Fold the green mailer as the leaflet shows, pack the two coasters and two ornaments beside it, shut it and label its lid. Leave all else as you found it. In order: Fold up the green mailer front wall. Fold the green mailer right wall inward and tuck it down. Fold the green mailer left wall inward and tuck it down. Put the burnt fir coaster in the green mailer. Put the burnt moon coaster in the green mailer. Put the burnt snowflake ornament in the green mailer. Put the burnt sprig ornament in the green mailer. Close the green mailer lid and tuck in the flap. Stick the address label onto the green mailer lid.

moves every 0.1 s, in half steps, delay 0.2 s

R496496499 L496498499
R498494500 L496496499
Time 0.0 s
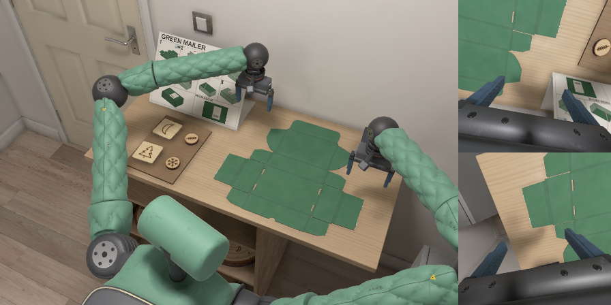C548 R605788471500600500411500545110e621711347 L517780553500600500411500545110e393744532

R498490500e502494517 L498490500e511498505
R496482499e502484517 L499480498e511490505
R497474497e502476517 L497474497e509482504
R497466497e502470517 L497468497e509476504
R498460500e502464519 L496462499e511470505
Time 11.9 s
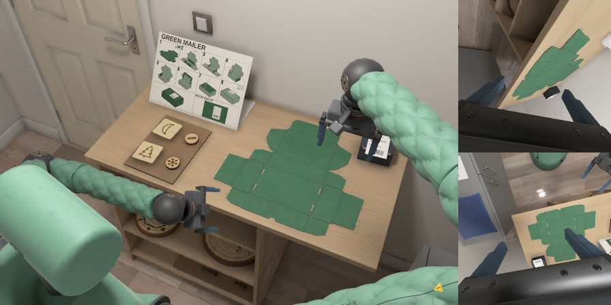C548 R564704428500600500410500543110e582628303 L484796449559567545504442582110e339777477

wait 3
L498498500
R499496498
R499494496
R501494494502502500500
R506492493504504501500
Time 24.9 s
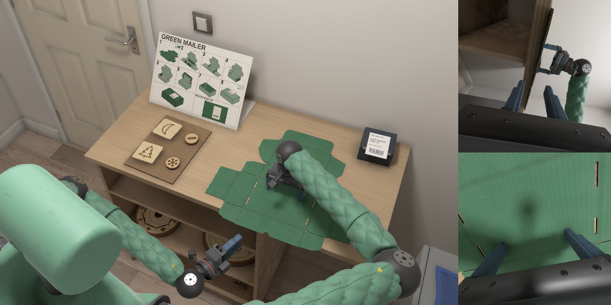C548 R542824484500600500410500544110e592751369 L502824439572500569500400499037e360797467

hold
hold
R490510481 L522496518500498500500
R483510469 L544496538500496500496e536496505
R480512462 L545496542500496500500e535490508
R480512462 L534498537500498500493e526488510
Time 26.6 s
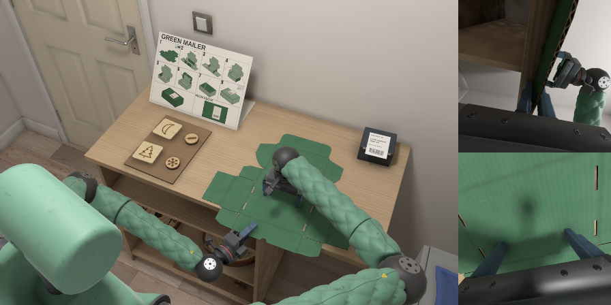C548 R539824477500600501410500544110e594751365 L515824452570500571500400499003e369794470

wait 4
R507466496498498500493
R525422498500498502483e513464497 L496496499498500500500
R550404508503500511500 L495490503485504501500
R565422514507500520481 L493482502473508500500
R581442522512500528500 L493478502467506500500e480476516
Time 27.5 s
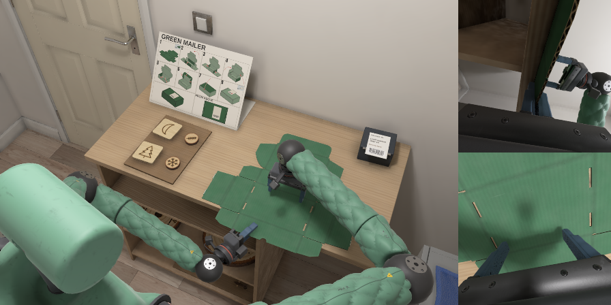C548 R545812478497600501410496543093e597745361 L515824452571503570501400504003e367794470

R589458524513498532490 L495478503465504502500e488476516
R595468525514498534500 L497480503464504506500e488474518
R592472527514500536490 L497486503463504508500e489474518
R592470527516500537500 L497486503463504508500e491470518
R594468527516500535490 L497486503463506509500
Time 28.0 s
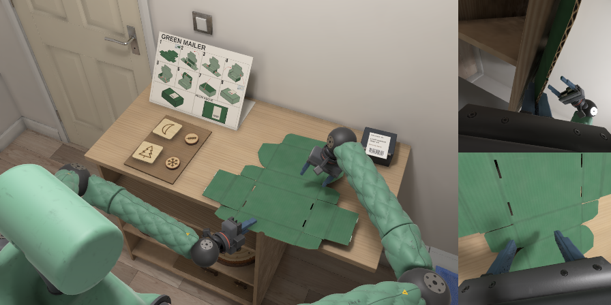C548 R570801485466593512416464540063e601745352 L514819453573527563505406534003e362787475

R595472525516498537500 L498486501463506509500
R588482526517498539497 L498488501463506509500
R578508527516498543500 L497488503465506510500
R567532531518496545500 L499488504467506508500e498458524
R535550533517496541500 L500492502476504505500
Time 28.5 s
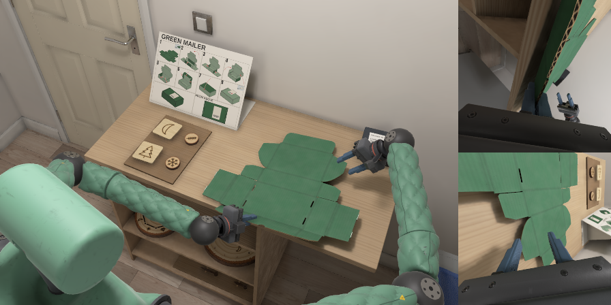C548 R596796492434571524436430531050e597752356 L514816455572552546516423562003e360778480

R506558534514496534500
R470544530507498520500
R446530526e459518558
R438518526500500500500e469510544
R441514523e471510542
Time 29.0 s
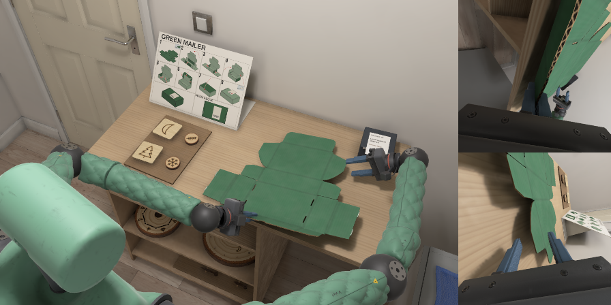C548 R596809501417548529456413522050e586762372 L514815455571558540519430568003e360774482

R461512515
R482502508500500500475
R494492501
R494486499500500498460
R494482499500500498464
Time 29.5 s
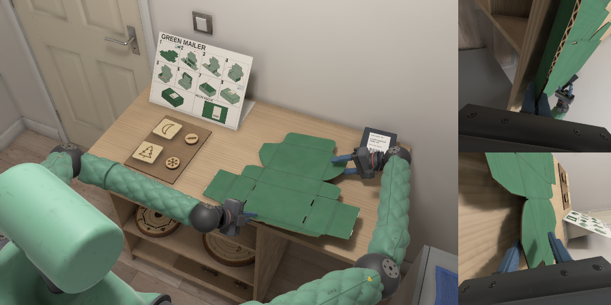C548 R588812505417548528456413521036e584764373 L514815455571558540519429568003e360774482

R492482500
R494486501
hold
hold
hold
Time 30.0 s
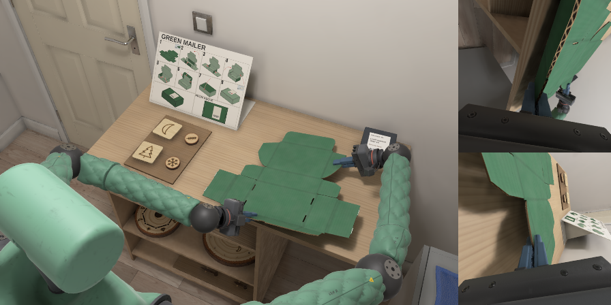C548 R587809506418549528456413521002e585763373 L514815455572557540518429569003e359774482

R492476498511498490500 L498498500484504508500
R486456497524496479500 L500496502471506516500
R486452488535494474500 L501498502468506521500
R486460482541494475500 L503504503471506526500
R486460474545496476500e523510438 L505506503471504528500
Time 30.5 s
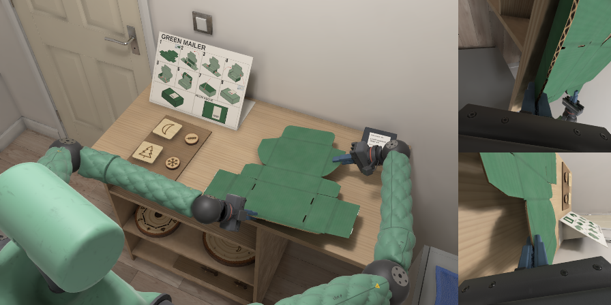C548 R586803505424554535444417505002e590763364 L514815455567569527527443578003e361767485

R482462465547498476500 L505506505471504528500
R482466456550498479500 L507506506473502526500
R479472450554496480500 L507504506475500525500
R477478441559490487500 L507504506487498521500e546476507
R478484437559482494500 L505504505499498514500e540484504
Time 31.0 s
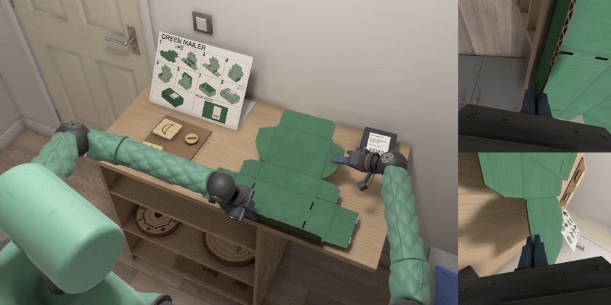C548 R582794496436547561427438470002e597769337 L516817456546589503542475587003e370755490

R474484436558478491500 L503502503502498507500
R469478435557478485500e474556455
R466478436554480480500
R465486434555480478500
R465494434553478478500
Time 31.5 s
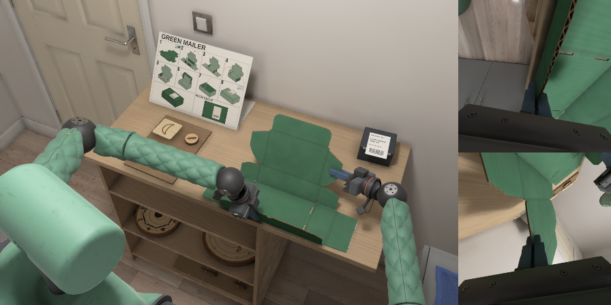C548 R576788479429519568430475433002e592783317 L516819457541591502543479588003e374753491

R467500434551478475500e468548478 L500496502
R468506439547480474500e472540481
R471512443543482475500e472538487
R473516450539482475500e473534491
R477518457534484477500e478526497
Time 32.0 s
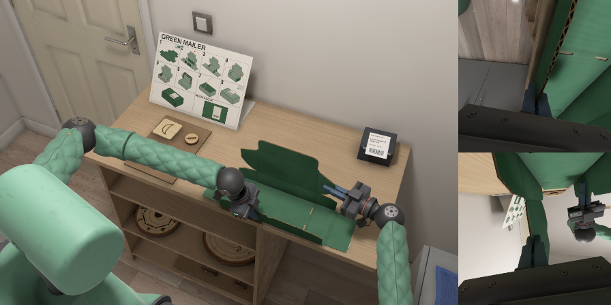C548 R569789463420506560443526422002e584795306 L516819457540591502543479588003e374753491

R481518469525488481500
R487514478517492488500
R490508489
R495504497
hold
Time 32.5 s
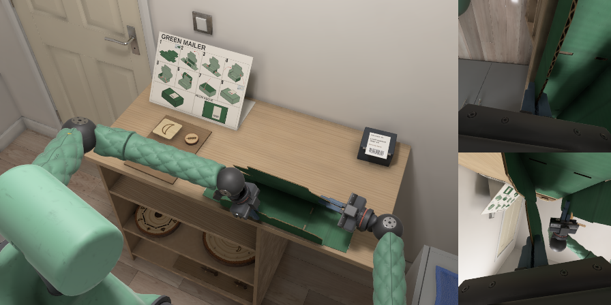C548 R565792455416505555455551427002e580800302 L517818457540592503543478588003e374753491

hold
R496500499498498500522
R500498500495498503500
R521490513476504513500
R545480527457508523497
R566486534449506516500e543446554
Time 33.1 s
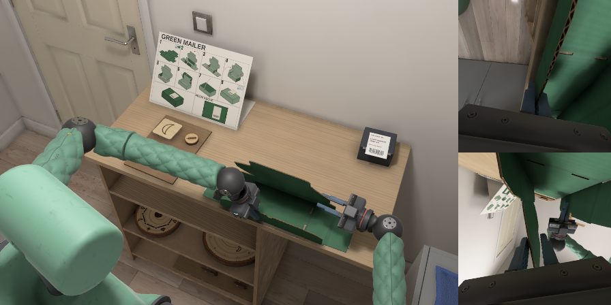C548 R567792456417506555452543423025e581798304 L517819457540591503543478587003e374753491

R575502537450500504492e547434571 L496496499498498501500
R584518537453494491500e540436590 L498498501493498504500
R582536534460490480496e528444604 L498498501486498507500
R568550533467490475500e517456601 L500498502484500508500
R550560533474494473493e506468594 L500498502484500508500
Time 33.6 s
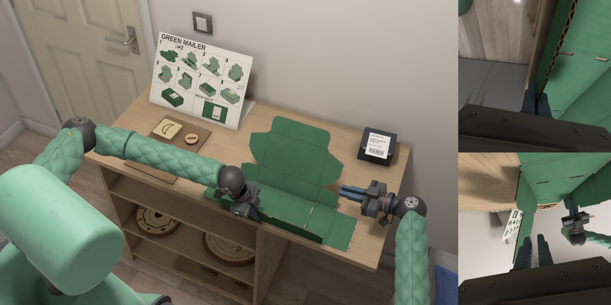C548 R588796467416529547453506412008e592782321 L517819457538592498543484589003e374752491

R531570532481498475500e493486579 L498500501484500508500
R514572528487500476500 L498500500484500508500
R490564526491500479500
R467544525492500482500
R452522519495500488500 L496500499498500501500
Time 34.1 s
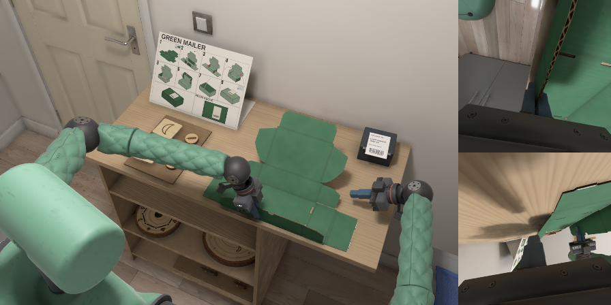C548 R596815475424553537456500410000e592778336 L517819458532594486544499590003e376752491

R443508515498500493500
R445496499498502491500
R450484484495504488500e510490484
R458474469493506486500 L499500498
R459472463491506486500
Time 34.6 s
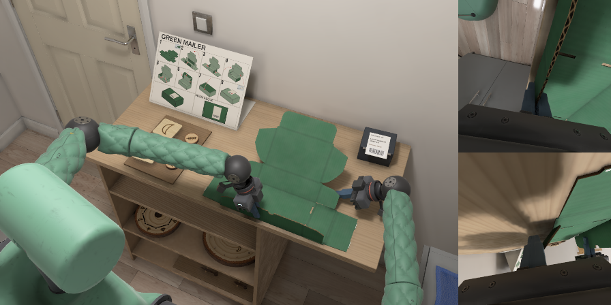C548 R583817477430562536455501411000e593778333 L517819458532594485544500590003e376753491

R451476472493510488500
R441480488496514493500
R443486507497516495500
R449492523499514498500
R455500532500510500500
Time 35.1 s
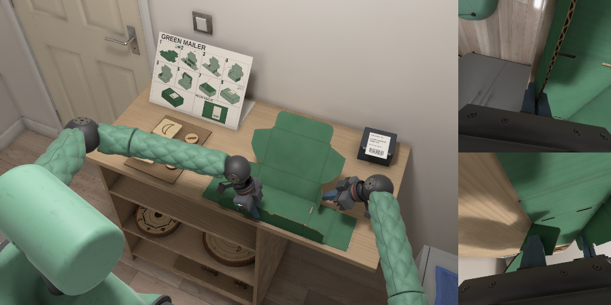C548 R570812472441571539445501416000e596775324 L517819458532594485544500590003e376753491

R465508535
R478506523
R492496500
R497482460500492500500
R497468427500482500500e515480464
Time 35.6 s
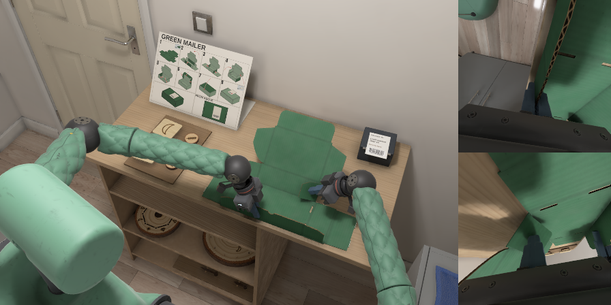C548 R563813479443571542441501419000e594777328 L517819458532594485543500590003e376753491

R497460411500478500500e520472453
R496460406500480500500e517474448
R498468405500486500500e515474438
R499474401500492500500e516468426
R496478398
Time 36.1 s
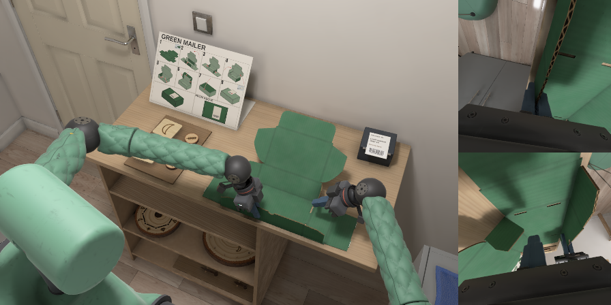C548 R563805456437571532455501411000e600769311 L517819458532594485544499590003e376753491

R492486399
R482512411
R474536430 L496500499500500500500
R480550472
R495550513
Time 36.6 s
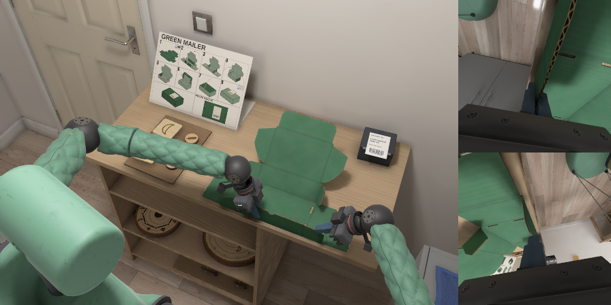C548 R560806431437571532456501410000e602758287 L517819458532594485544499590003e376753491

R511534538
R521512548
R512500552e493530562
R497498555e492530566
R477496552e491532564
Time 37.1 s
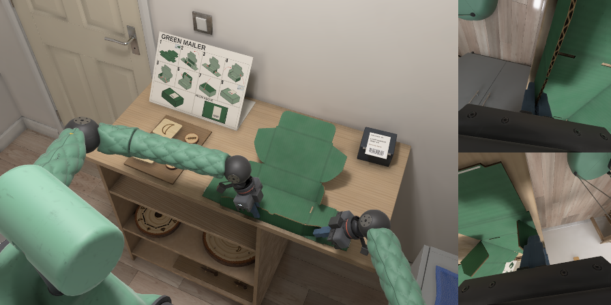C548 R562814440436571531456500410000e600766296 L517819458532594486543499590003e376753491

R464496545
R453496534
R445496522
R446496503
R452496493
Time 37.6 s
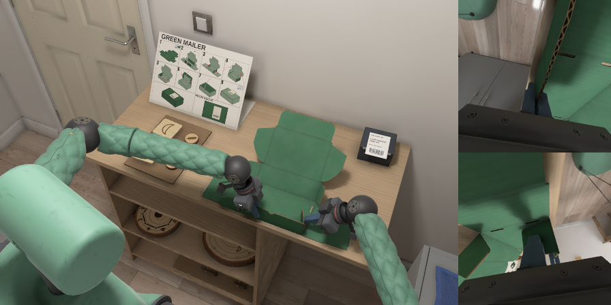C548 R553814451437571531456500410000e598772307 L517819458532594486543499590003e376753491

R471496491
hold
hold
hold
hold
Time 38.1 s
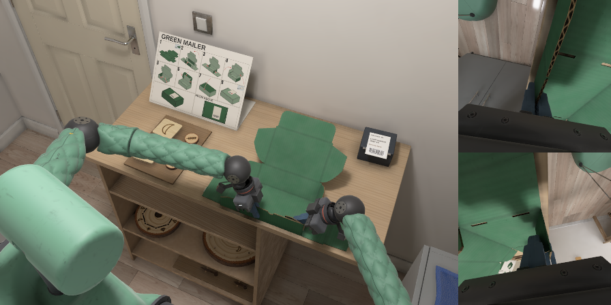C548 R547814450437571531456501410000e598773307 L517819458532594486544499590003e376753491

R530498505
R566496510500500500510
R589488505
R595480500500500500530e507484512
R598474501e508482518 L498496500497500497500
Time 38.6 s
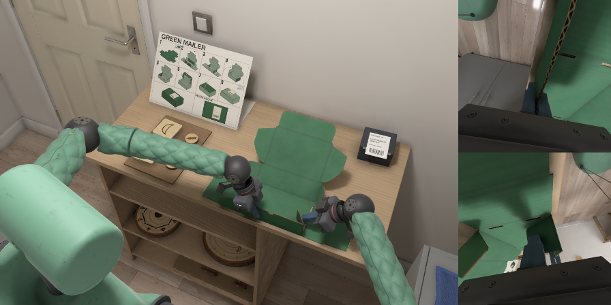C548 R559814452437571531456501410010e599772307 L517819458532594486544499590003e376753491

R599472508500500500527e506488528 L496494499496500493500
R599480516 L496492499496500491500
R593488523500500498532 L496492499496500491500
R587496525 L496492499496500493500
R585500525500500498526 L496494499494500490500
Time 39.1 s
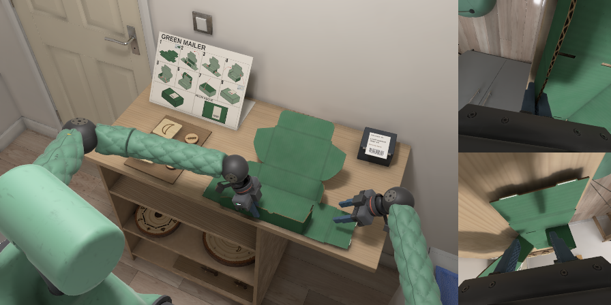C548 R587809455436570531456500410077e600768312 L517817458536592484544499590003e373754491

R583514522 L496494499494500490500
R577530521500502500507 L494494499494500490500
R559552520
R532558522e482518564
R491544527 L498498500497500495500
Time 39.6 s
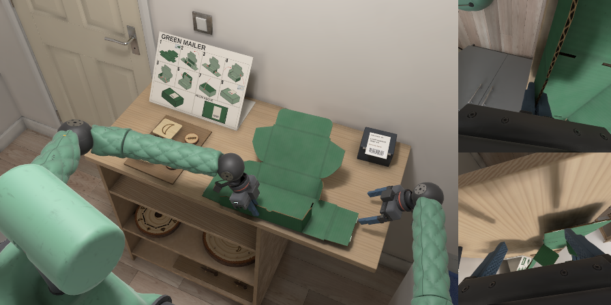C548 R609816461436570532456500410110e598770325 L516816458540590481544499590003e370755490

R458516529
R442482529505500512500
R442458527513500524500 L497498497499500498500
R437456530514500526500 L501500496500500502500
R432464533512500526500 L505502495501502504500
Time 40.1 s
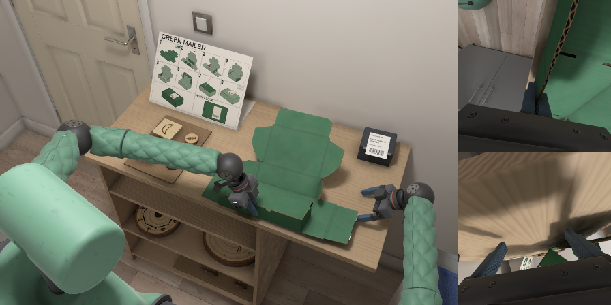C548 R600818469430563534456500410109e595775330 L516817459540590481543499590003e369755490

R430472534511502521500e478528532 L509502496503502505500
R432478533509502514500 L501508496504500509500
R437478530507502512500 L499504498505500512500
R440474527505502512500 L497506497505502512500
R448468510504500509500 L499506498503502511500
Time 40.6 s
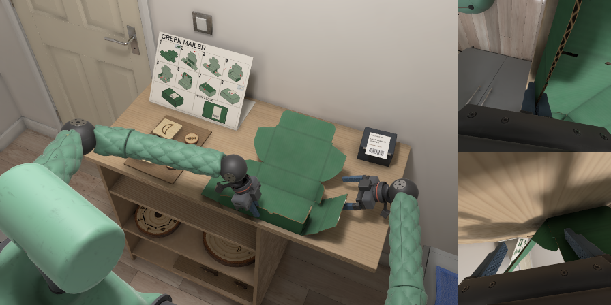C548 R583811478420546539456501410110e591781334 L517818458536592484543499590003e373754490

R459456492504500509500
R467452475504502509500
R468454463e507498471
R468462453503500503500e508496465
R468472447e508498459
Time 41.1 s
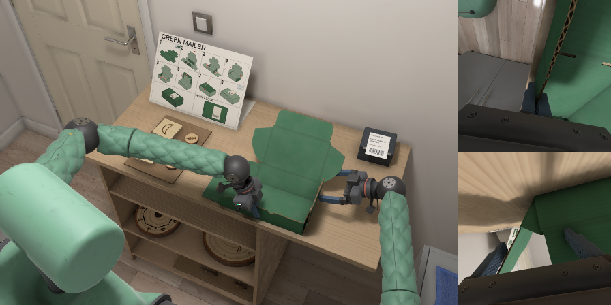C548 R572801475417539541456500410110e591783328 L517819458533593485543499590003e375753491

R466480444e506498456
R465484448500500502500
R462488470500508502500
R460494496500518500500
R464502506499528496500
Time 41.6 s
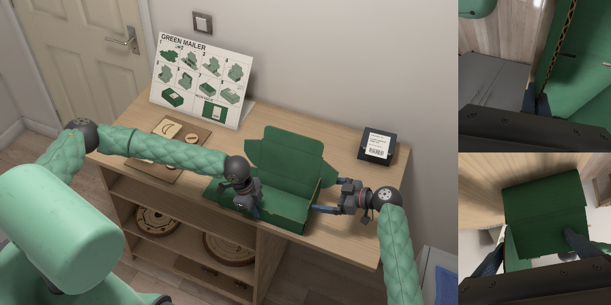C548 R564796463418537544453500412110e594781313 L517819458533593485543499590003e375753491

R474510506494538492500
R486518509490542491500
R495526513488542489500e512476484
R505530522486538488500e513476505
R515526524486536488500e512478517
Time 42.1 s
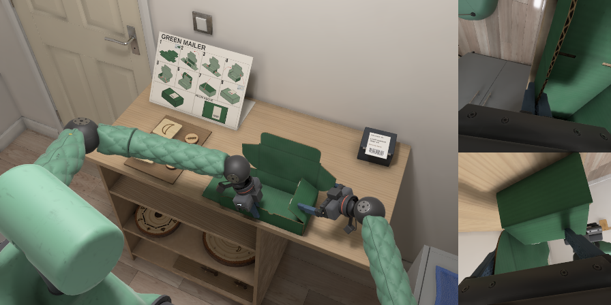C548 R559800465440546565427500432110e596776302 L517819458532593485544500590003e376753491

R515518514486540490500
R515506497487546493500
R512500486487548495500e494512490
R508500483486550497500e478546497
R504502484484552500500e473552508
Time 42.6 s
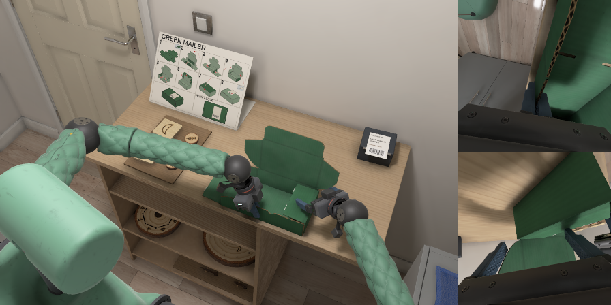C548 R563804467472559576406499466110e599771300 L517819458532594485544500590003e376753491

R496504481480554505500
R489506479479554511487
R480510481480552516500
R475514486479552520472
R469518491478548523500
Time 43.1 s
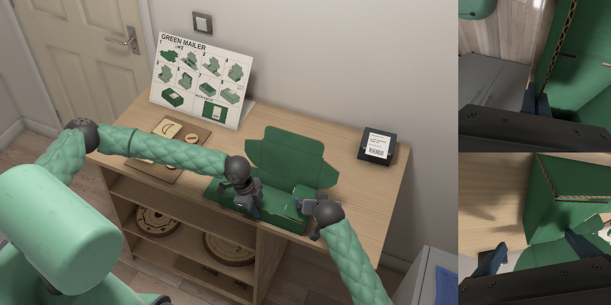C548 R562806462503571570402489515097e592783303 L517819458532594485544499590003e376753490

R475522502479536518478
R488530514481520504500
R507534522483506492493
R514534526486500488500
R517530525489500485497
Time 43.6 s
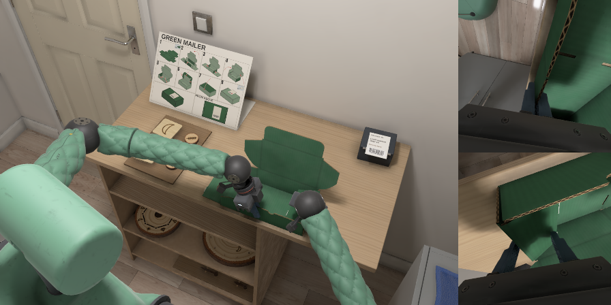C548 R558813464514583554411486544055e586792315 L517819458532594485544499590003e376753490

R519524525493500480500
R516516518494500482494
R516504504
R514496495500500498477
R510494492
